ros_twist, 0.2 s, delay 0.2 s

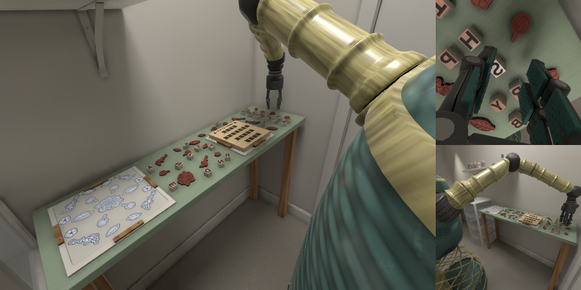R 701 -748 75, -1 0 -100, -82 -57 1, 38. Base. Camera 158 164 453, 64 -58 -51, -70 -71 -8

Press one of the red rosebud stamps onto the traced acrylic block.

twist: {linear: {x: 0.021, y: -0.023, z: -0.014}, angular: {x: -0.01, y: 0.00, z: -0.15}}
gripper: {position: 0.038}
cmd_vel: {linear: {x: 0.000, y: 0.000}, angular: {z: 0.00}}
